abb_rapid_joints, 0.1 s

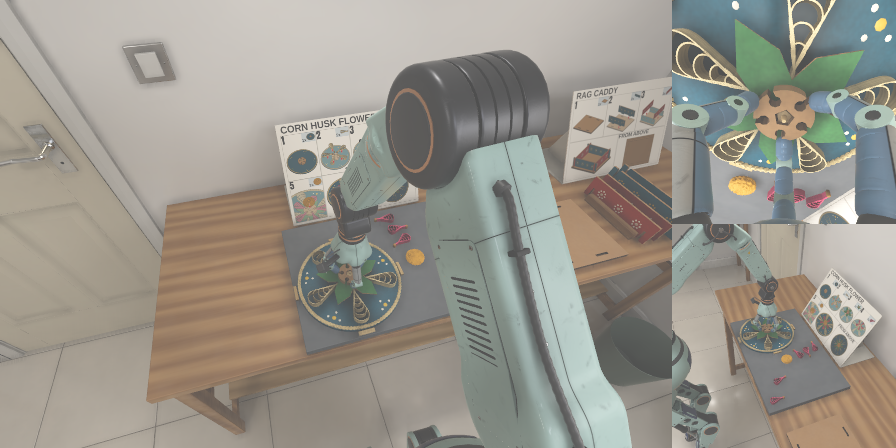R joints -4 34 109 -1 29 6, 448 32 67, -1 0 -100, 100 -3 -1, 52, tips 0 -34 146, 29 17 147, -29 17 146. Torso joints 269. Base. Camera 47 188 755, 62 -19 -76, -29 -96 0
MoveAbsJ [-3.8,34.2,109.1,-1.0,28.9,6.1], vmax, fine, tool0;
g_MoveTo 52.0;
Set_thumb [0.0,-34.1,146.4];
Set_index [29.4,17.3,146.5];
Set_middle [-29.2,17.0,146.4];
Set_torso [268.8];
Set_base [0.0,0.0,0.0];

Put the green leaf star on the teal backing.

MoveAbsJ [-3.8,34.8,109.0,-1.0,28.3,6.1], vmax, fine, tool0;
g_MoveTo 37.1;
Set_thumb [0.0,-20.6,142.1];
Set_index [11.9,7.2,140.2];
Set_middle [-13.2,6.0,140.4];
Set_base [0.1,0.0,0.0];
